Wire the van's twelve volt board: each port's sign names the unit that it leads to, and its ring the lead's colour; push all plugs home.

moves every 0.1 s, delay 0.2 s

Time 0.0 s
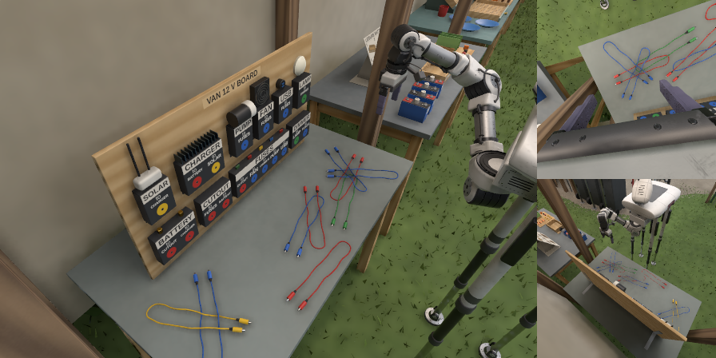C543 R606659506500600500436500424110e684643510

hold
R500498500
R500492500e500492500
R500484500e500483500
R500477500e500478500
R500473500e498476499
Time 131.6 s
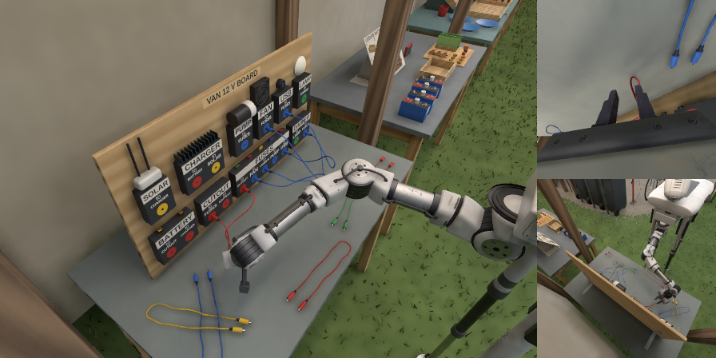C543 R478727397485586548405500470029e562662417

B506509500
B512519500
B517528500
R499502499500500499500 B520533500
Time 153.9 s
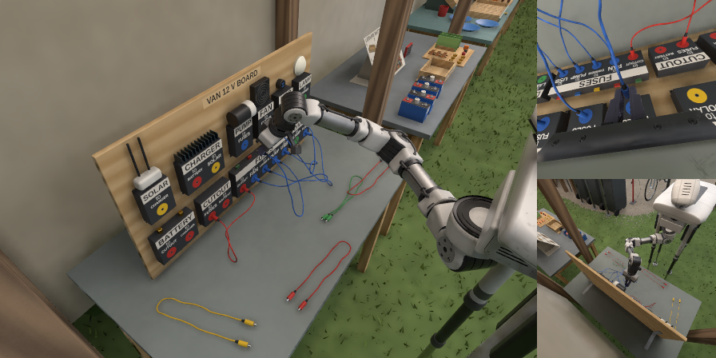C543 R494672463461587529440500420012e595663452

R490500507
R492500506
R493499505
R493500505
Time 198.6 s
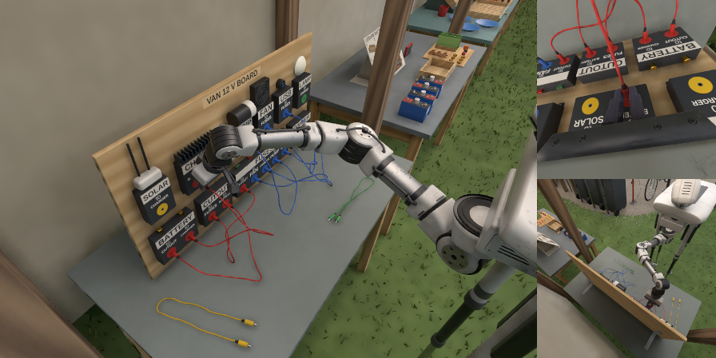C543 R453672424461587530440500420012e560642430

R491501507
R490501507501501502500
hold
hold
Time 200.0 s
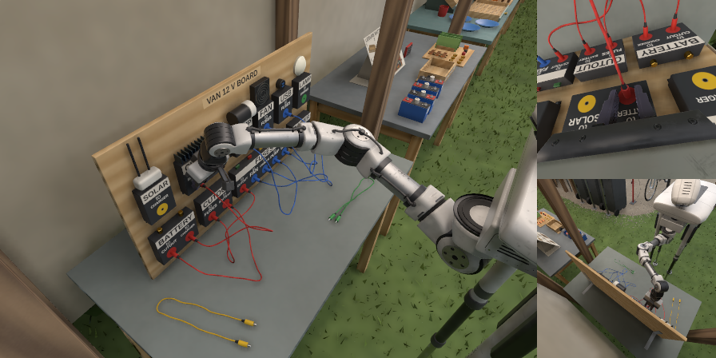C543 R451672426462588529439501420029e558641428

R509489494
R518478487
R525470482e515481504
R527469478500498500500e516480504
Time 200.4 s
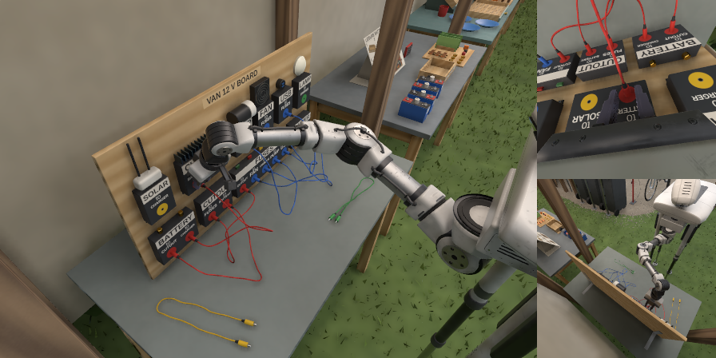C543 R454668423462588529439501421029e561639429

R523483473500488500500e516491509
R516499469500478500500e514504513
R509513469500472499500e510514514
R506520470500470499500e507520514
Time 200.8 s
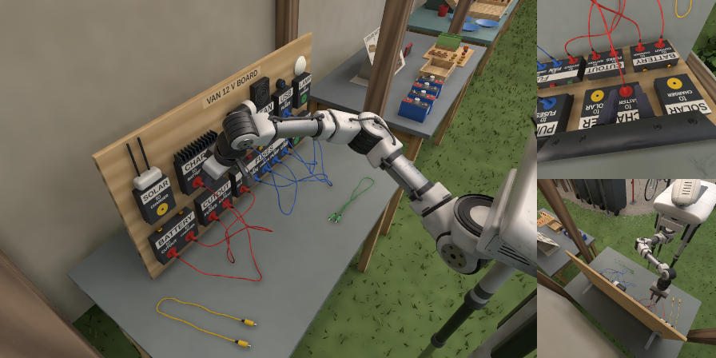C543 R464660412457587523453501412029e567635433

R505522471500470500500e505523513
R505522471499470500500e504524511
R505522471499470500500e501524508
R505522471500470500500e499525506
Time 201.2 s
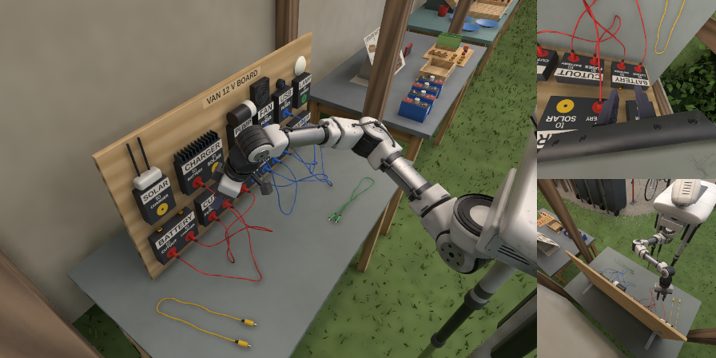C543 R466669399452587503496501400029e570644438

R506522471500470500500e495525503
R506522471500470500500e495525502
R507522472500470500500e494524500
R507522472499470500500e491523497
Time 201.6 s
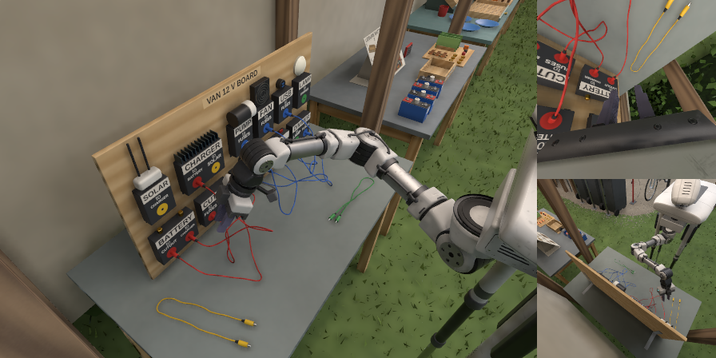C543 R468678386455587482540501408029e569655440

R507521474499470499500
R508520475500470500500
R508520476500470500500
R508521477500470500500
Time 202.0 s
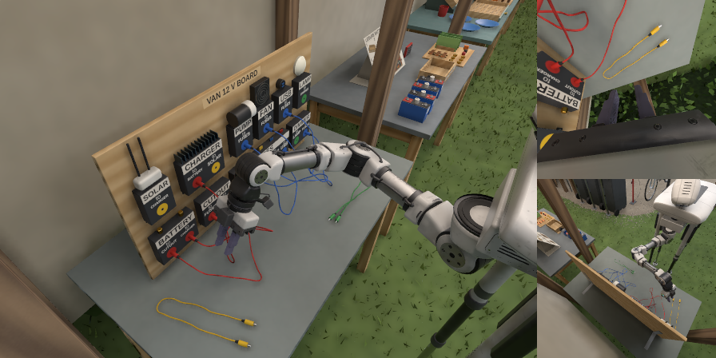C543 R471687375467587463576501434029e564665438

R507520479500470500500e484514487
R507520480500470500500e484511486
R507519482500470500500e483511484
R507519484500470500500e483510483
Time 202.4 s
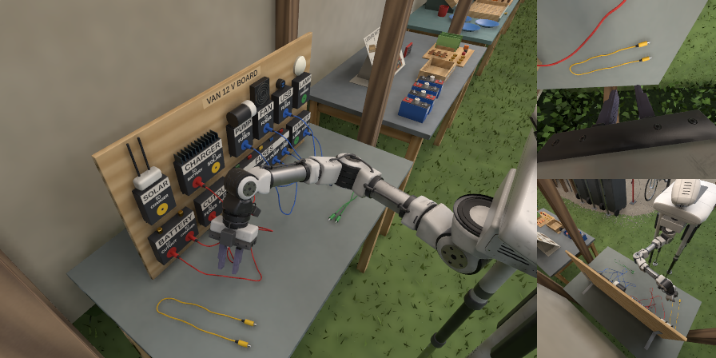C543 R474696365486587453596501474029e558672433

R507519486500470500500e483508482
R507519487500470499500e484507481
R506518489500470499500e483505479
R506518491500470500500e482504478
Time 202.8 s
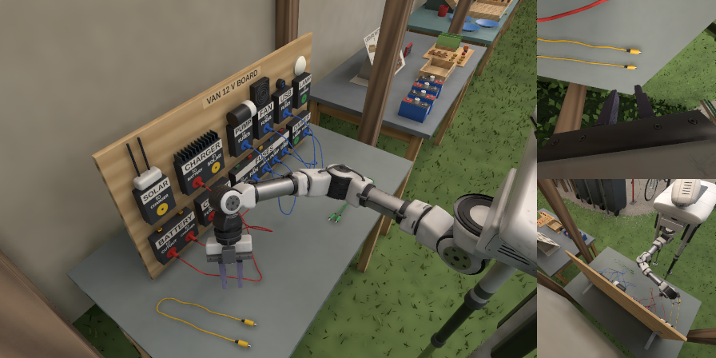C543 R477704359509587452598500518029e551675425

R505517494500470500500e484503478
R505517495500470500500e485501478
R504517495500470500500e485493478
R504517496500470500500e484484478
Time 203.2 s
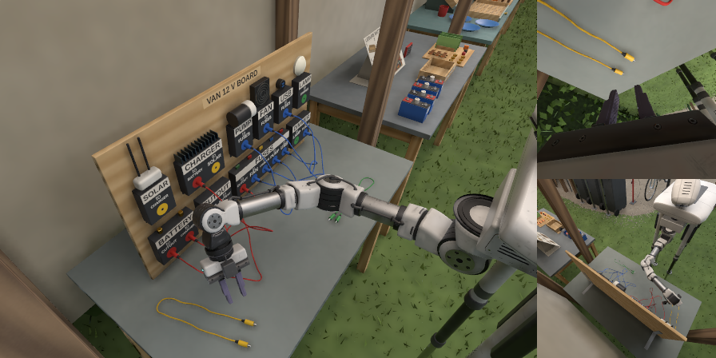C543 R480712356529587460581500559029e543677416

R503517497500471500500e487484479
R503519498500473500500e488490479
R502522499500477500500e491493482
R501522500500483500500e493497486
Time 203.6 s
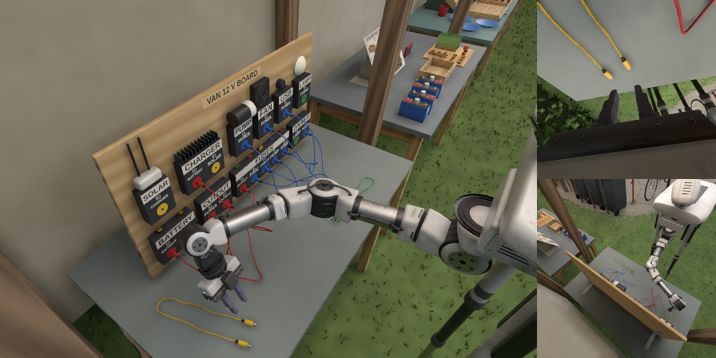C543 R481720354543587476549500587029e537671407

R500515500500490500500e496502491
R500507500500495500500
hold
hold
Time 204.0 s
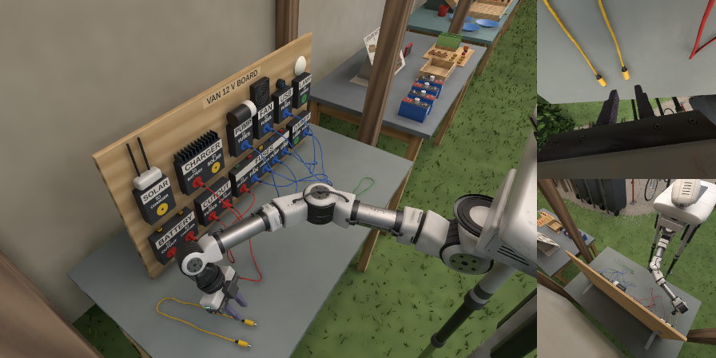C543 R481726354547587484532500595029e535671402

hold
hold
R504511500
R508522499
R509526499
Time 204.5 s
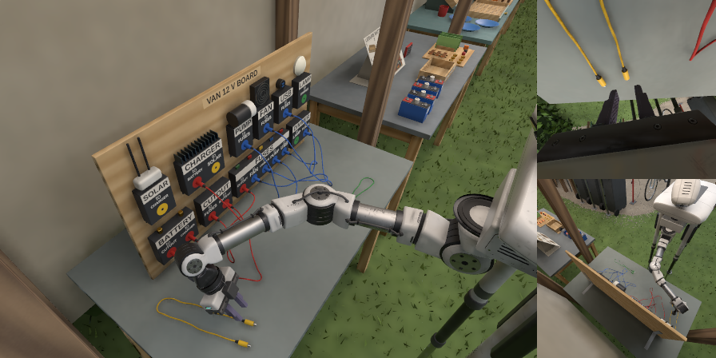C543 R482727354547587484532500595029e535672403

R507523499
R504519499
R502515499500500500471e501505500
R501509500
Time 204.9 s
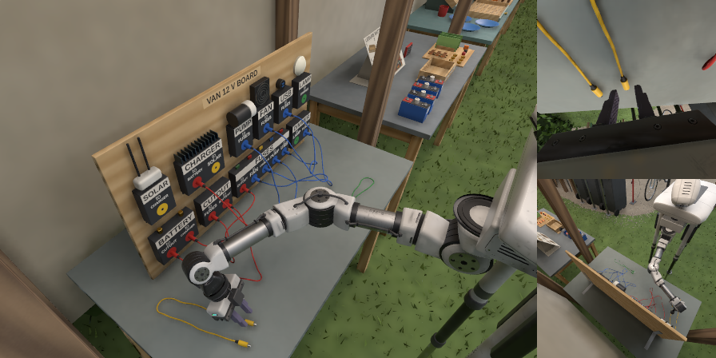C543 R485737353547587484532500595029e537678405

hold
hold
hold
hold
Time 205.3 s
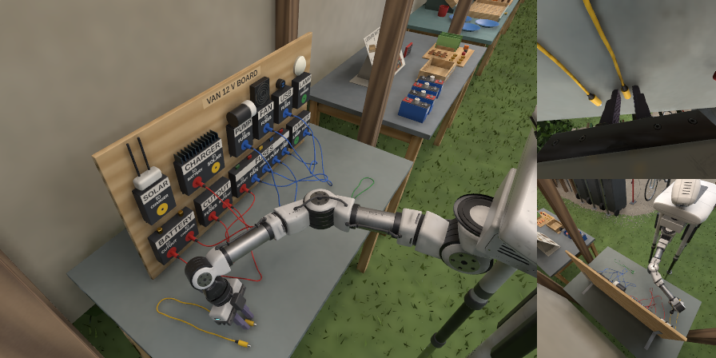C543 R485740353547587484532500595012e537679405

R500497500500501500500
R500486499500504500500
R499473499500509500500
R497463501500516500500e505482514
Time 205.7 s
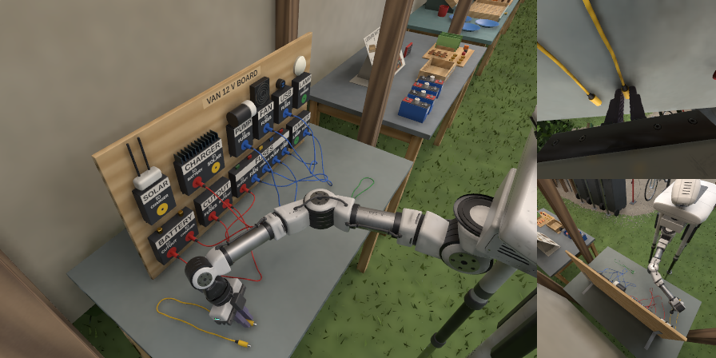C543 R485739353547587483533500594011e537678406

R494459503500523500500
R491461504500527500500
R490466505500529500500
R490468505500529500500e512486521
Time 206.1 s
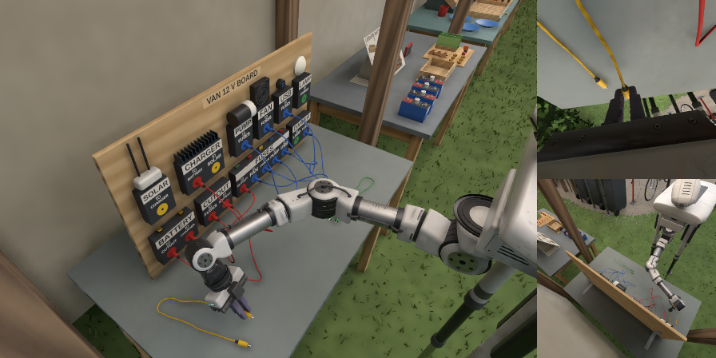C543 R483723354541587472557500582011e540671413

R489469506499529500500e514484520
R489472506499529500500e514484519
R489475506500529500500
R488476507500529500500
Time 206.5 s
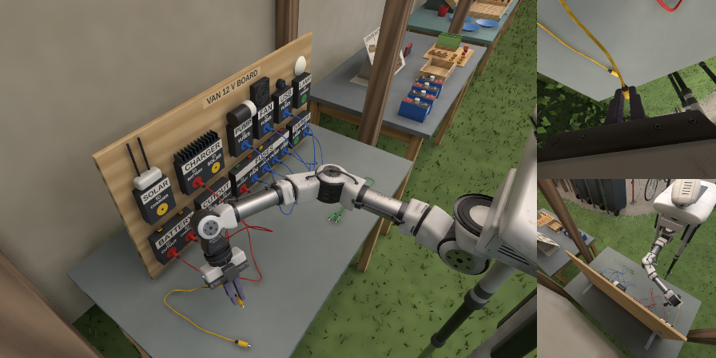C543 R479710356525587457587500550011e546665421

R488478507500530500500
R488480508500530500500e516486516
R488482508500529500500e516482514
R488483509500529500500e515482512
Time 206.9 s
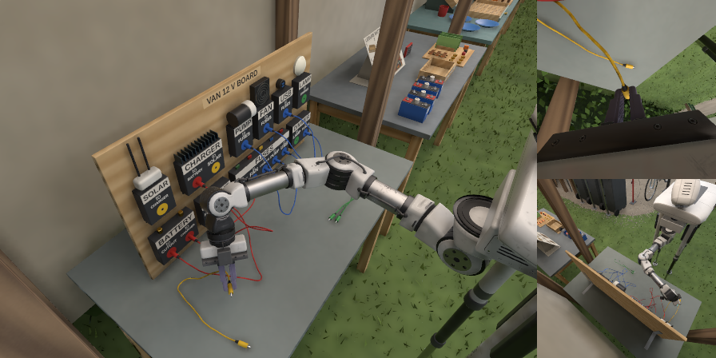C543 R474700359504587450600500508011e553659428

R488484509500529500500e515481510
R488483509500529500500
R488484510500530500500
R489485510500530501500
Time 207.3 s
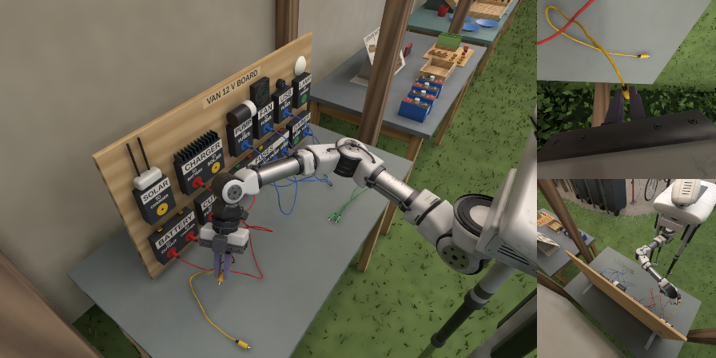C543 R469692363483587453594500465011e559651432

R489486511500529501500e512472501
R489487511500529500500e509472497
R489486511500530500500e504482496
R490487511500530500500e500493497
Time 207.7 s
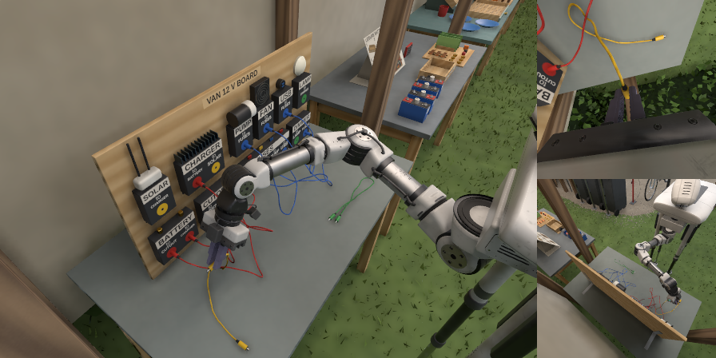C543 R464686368464586465570501429011e564640432

R490487512500529500500e497496496
R490486512500529500500e494497494
R490486512500530500500e491499492
R490487512500530500500e490499490
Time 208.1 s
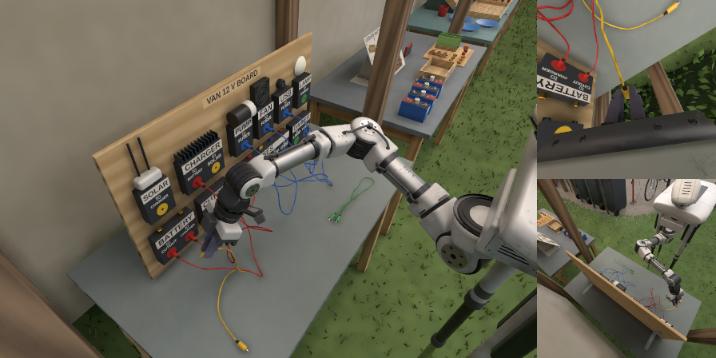C543 R460680373453587483534500406011e563638430

R491487512500530501500e488497487
R492486512500530501500e487498486
R491487513500529500500e484499483
R487491515500528500500e481503481
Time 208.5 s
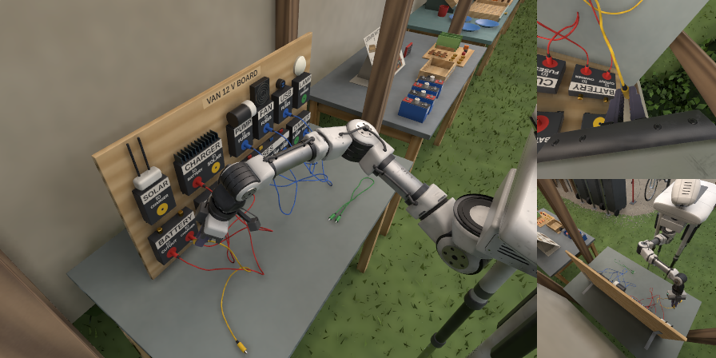C543 R456674378450586505490500401011e557637425

R483496518500527500500
R480501519500523500500
R480503518501518500500
R487503512501511500500
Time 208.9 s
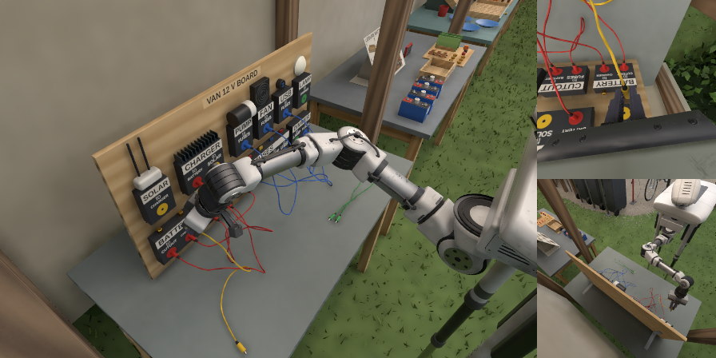C543 R450671385456587524451500413011e549638417

R494501505500505501500
R498500502
hold
hold
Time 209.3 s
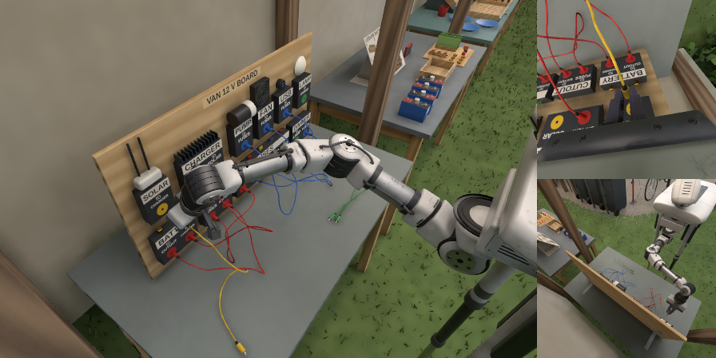C543 R445672390460586531439500421011e547638413

hold
hold
hold
hold
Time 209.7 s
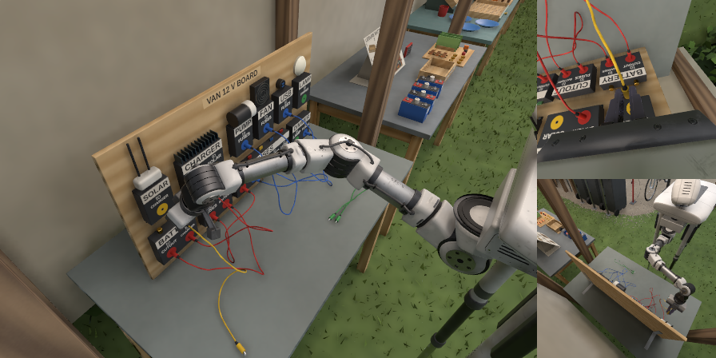C543 R445672390460586530439500421011e547638413

R493500505
R486499509500500499500
R483500511
R483500511
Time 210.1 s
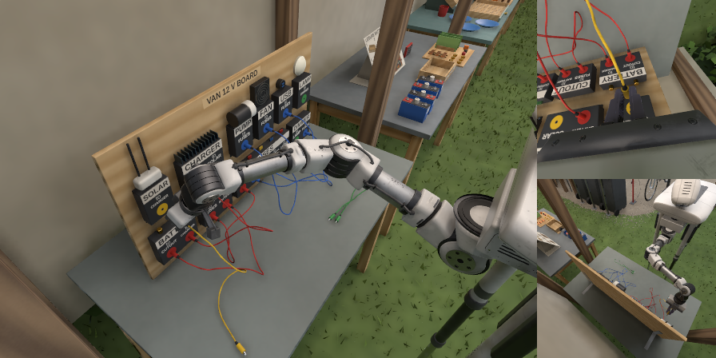C543 R443672391460586530439500421011e545639412

R487500509e496500492
R490500507
R492499505
R493500505
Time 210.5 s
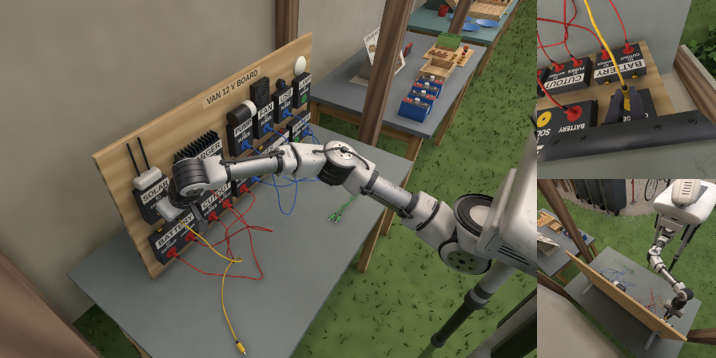C543 R437672396461587530439500421011e543640408

R494500505
R494500505
R493500504
R493501504
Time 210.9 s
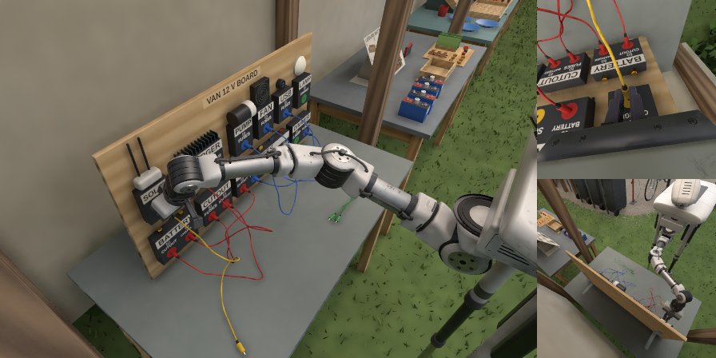C543 R434672398461587530439500421011e541641406

R492501506
R491502506
R492502506
hold
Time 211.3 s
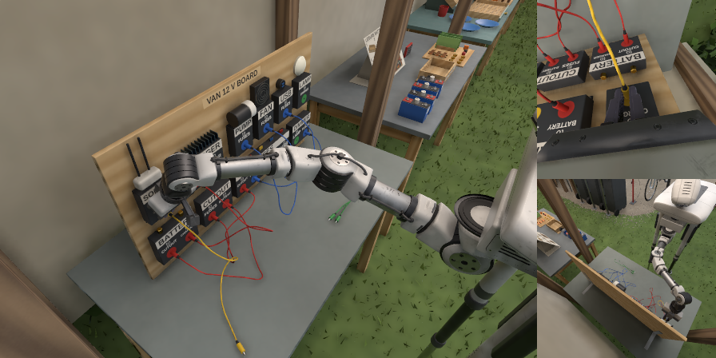C543 R432672399462587530439501421011e539641403

hold
R497501502500500501500
R500500500500500500518
hold
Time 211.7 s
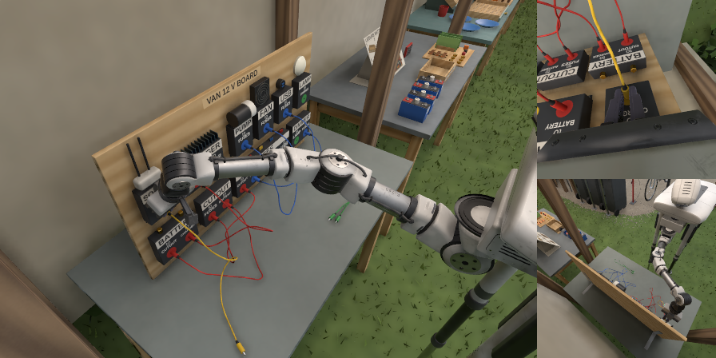C543 R432672399462588530439501421011e539642402

hold
R500500500500500500500
hold
hold
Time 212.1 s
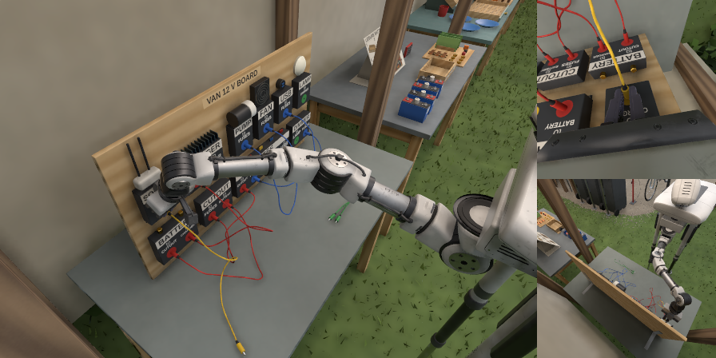C543 R432672399462588530439501421022e539641402

R501498499
R509489494
R518478487
R526470481500499500500e513479510
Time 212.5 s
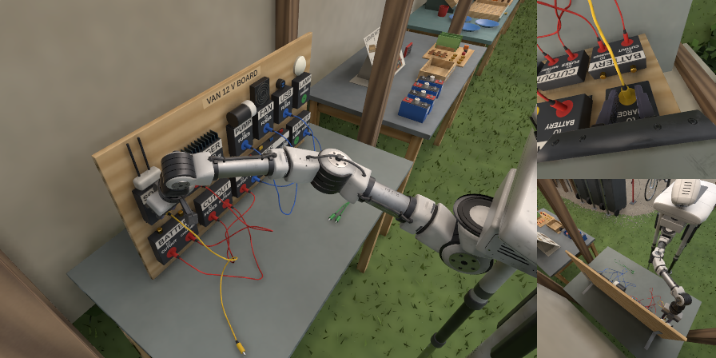C543 R432672399462588530439501420029e540640403

R528470478500497500500e515478511
R527488474500488500500e516489520
R524510470500478499500e516503528
R520527471500472499500e514515531
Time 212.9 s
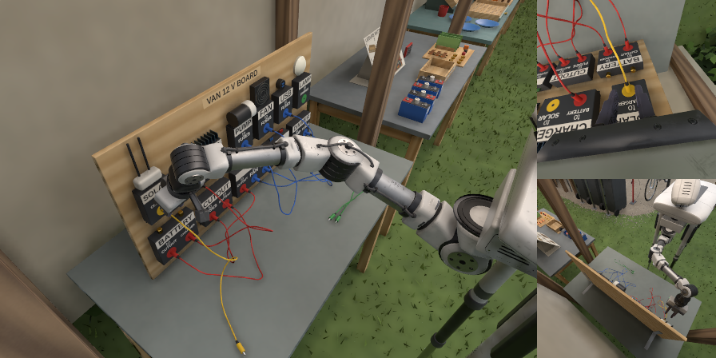C543 R443660390461587528443501418029e546633409

R516533471499470500500e512521529
R515536471499469500500e510525526
R516536471500469500500e508527522
R516536472500469500500e506528518
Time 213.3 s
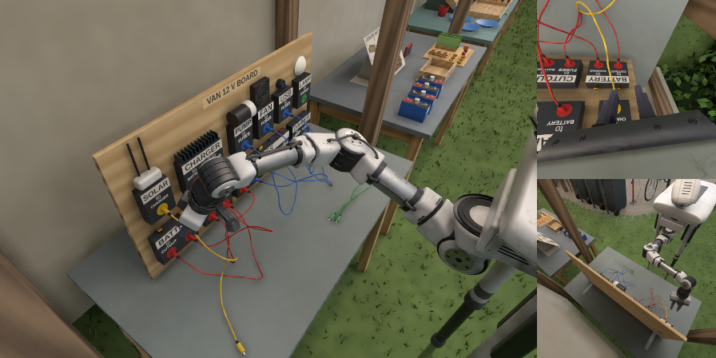C543 R451671377452587510480501402029e552641422

R516535473499470499500e505529515
R517534473499470499500e503531512
R517533473499470500500e502530509
R516532474499470500500e501529506
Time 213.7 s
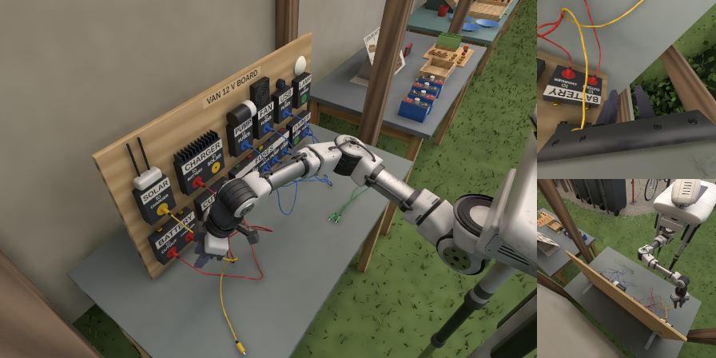C543 R458686365453587488525501403029e554653428

R516531476500470500500e500527503
R516529478500469500500e497527501
R516527479500469499500e496525497
R514524480499470499500e494523494
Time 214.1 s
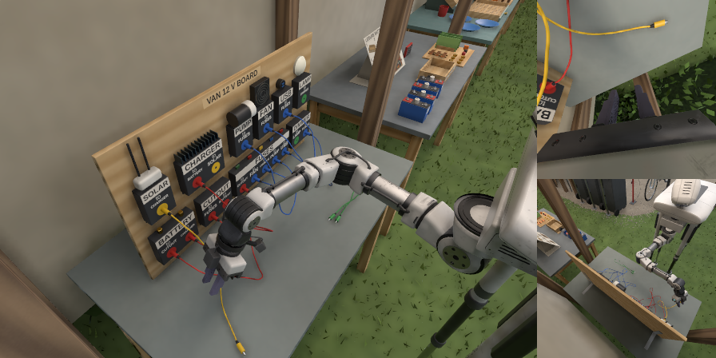C543 R464700354462587469565501424029e554665430

R514522482499470500500e493521492
R513519484500469500500
R512517487500469500500
R510515489500470500500
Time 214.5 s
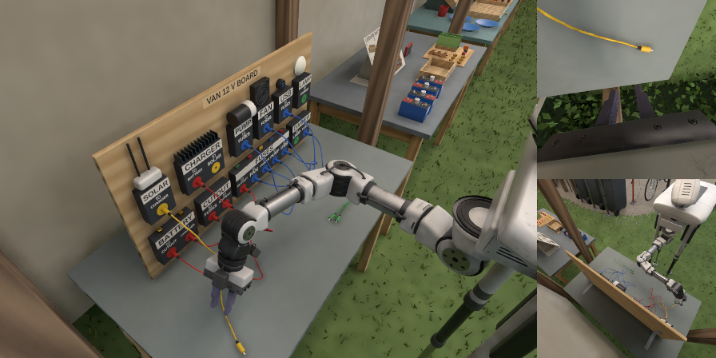C543 R470710346480587455592500460029e551674427

R509512491499470500500e488508484
R509510493499470500500e486504482
R508510494500470500500e486504480
R508511495500470500500e485504478
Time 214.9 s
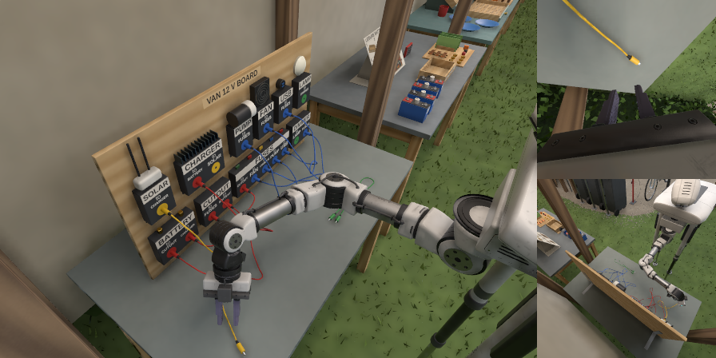C543 R475716341502587450600500504029e546679420

R507513496500472500500e485501478
R505517498500477500500
R503519499500483500500
R502514500500490500500
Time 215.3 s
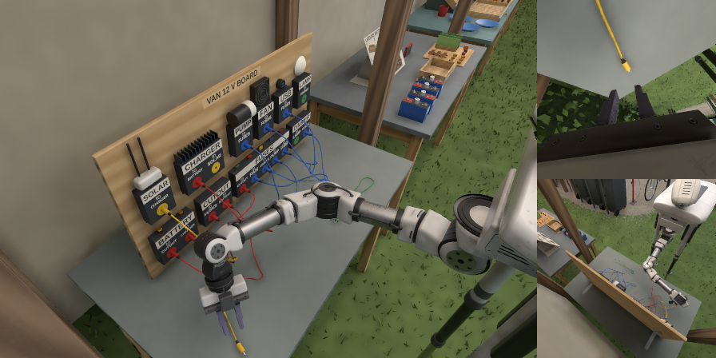C543 R478721339523586455589500545029e541680411

R501506500500495500500
R500502500
hold
hold
